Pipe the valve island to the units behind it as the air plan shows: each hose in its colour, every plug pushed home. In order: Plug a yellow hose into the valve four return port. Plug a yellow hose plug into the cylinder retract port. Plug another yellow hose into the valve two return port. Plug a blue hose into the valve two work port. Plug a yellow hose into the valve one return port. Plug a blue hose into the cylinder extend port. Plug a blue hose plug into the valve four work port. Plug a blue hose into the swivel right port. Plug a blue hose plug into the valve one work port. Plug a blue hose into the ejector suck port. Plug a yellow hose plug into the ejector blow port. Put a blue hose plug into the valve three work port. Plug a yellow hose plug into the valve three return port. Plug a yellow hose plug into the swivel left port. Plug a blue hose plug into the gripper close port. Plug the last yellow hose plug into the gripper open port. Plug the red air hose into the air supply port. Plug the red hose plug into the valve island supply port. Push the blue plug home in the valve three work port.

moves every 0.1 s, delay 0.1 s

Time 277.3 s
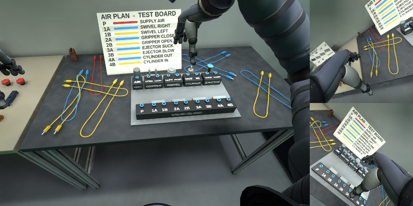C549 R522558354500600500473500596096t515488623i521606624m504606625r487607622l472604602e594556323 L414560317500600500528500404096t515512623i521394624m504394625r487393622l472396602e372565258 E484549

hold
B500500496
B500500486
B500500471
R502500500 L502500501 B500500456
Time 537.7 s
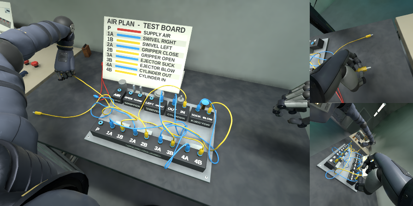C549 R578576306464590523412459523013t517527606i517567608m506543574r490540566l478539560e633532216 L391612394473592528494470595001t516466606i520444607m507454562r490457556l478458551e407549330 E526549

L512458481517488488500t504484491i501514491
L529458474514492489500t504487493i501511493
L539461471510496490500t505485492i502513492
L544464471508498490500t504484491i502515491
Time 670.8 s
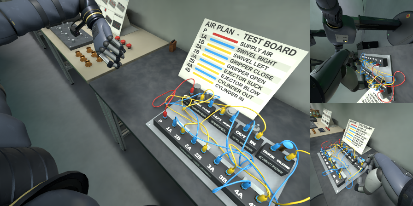C549 R600568251451584522529491595017t517525606i517570607m506544575r490540566l478539560e598548142 L474572361571571498505499600017t517476607i517430608m506456574r490460566l479461560e400536323 E526549

E418502
E393503
E387503
E400503
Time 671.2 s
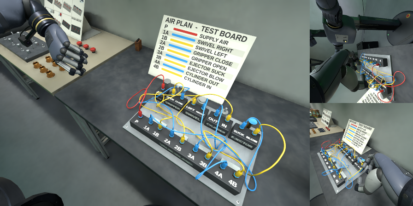C549 R590568278447584508501491600017t517525606i517570607m506544575r490540566l478539560e619548173 L439572348568571517477499597017t517476607i517430608m506456574r490460566l479461560e378536292 E510549

E431502
hold
hold
hold
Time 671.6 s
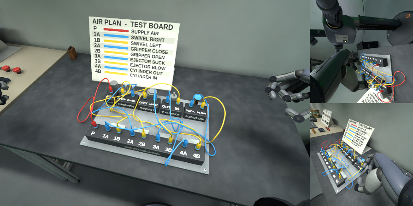C550 R569568307448584489466491594017t517525606i517570607m506544575r490540566l478539560e632548218 L402572320558571540445499583017t517476607i517430608m506456574r490460566l479461560e365536246 E489550

hold
hold
hold
L508502498t500498500i500502500
L518503496501499500500t500498499i500502499
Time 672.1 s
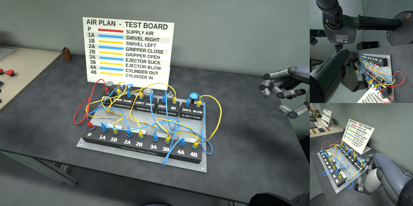C550 R567568308448584488465491593017t517525606i517570607m506544575r490540566l478539560e632548220 L401572319558571541443499582017t517476607i517430608m506456574r490460566l479461560e365536244 E488550

L529504494t501492497i501507497m500500498r500499498l500499498
L539505492501499500500t500498500i500501500m500501500r499500500l500499500
L549508489502499500500t500494498i501507498m500500498r500500499l500500499
L556509488502499500500t500501501i500501501m500500501r500500501l500500501e499500495
